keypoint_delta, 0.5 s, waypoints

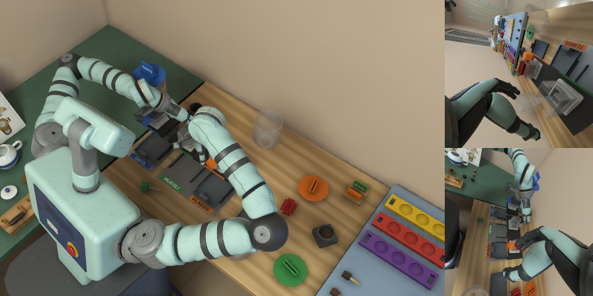R -65 1076 774, 3 97 -23, -16 23 96, 46, tips 13 10 104, 18 69 105, 3 69 105. L -124 1222 1029, 29 83 48, -85 -1 52, 72, tips 12 3 105, 18 -82 105, 3 -81 106. Base. Camera 1478, -1 80 60, 100 1 0

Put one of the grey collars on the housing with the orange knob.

R500500500t500500500i500500500m500499500 L553385614430535405446535476i500500500m500500500 B500500500
